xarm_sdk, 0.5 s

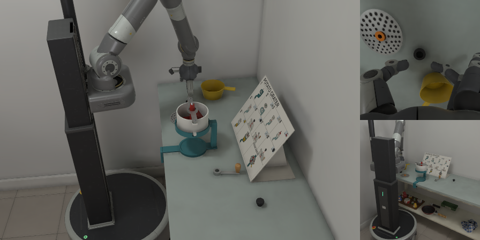R 466 175 73, 0 0 -100, 14 99 0, 51, tips 0 -38 161, 30 124 157, 0 36 162, -30 125 157. Base. Camera 63 -1554 1212, 16 79 -60, 97 -22 -3
arm.set_servo_cartesian([465.9, 175.0, 73.3, -179.8, -0.1, 171.9])
arm.set_gripper_position(284)
arm.move_thumb(0.0, -38.4, 160.7)
arm.move_index(30.3, 124.4, 157.3)
arm.move_middle(0.0, 35.8, 162.3)
arm.move_ring(-30.3, 124.7, 156.9)
base.move(0.0, 0.0, 0.0)

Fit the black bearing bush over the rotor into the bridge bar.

arm.set_servo_cartesian([466.0, 175.1, 58.2, -179.9, -0.1, 172.1])
arm.set_gripper_position(247)
arm.move_thumb(0.0, -34.9, 158.2)
arm.move_index(30.3, 124.0, 157.8)
arm.move_middle(0.0, 30.7, 159.4)
arm.move_ring(-30.3, 123.7, 157.4)
